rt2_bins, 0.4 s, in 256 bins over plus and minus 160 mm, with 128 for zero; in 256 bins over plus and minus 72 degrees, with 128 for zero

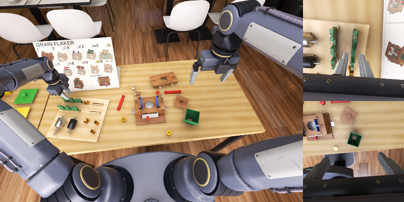R 366 -255 332, 0 0 -100, 0 -100 0, 110. L 540 410 86, 0 -1 -100, 98 -21 0, 24. Base. Camera 42 -7 733, 53 -6 -84, -11 -99 0

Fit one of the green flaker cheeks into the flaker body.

0 128 128 128 128 128 128 0 128 129 128 128 128 128 199 128 128 128
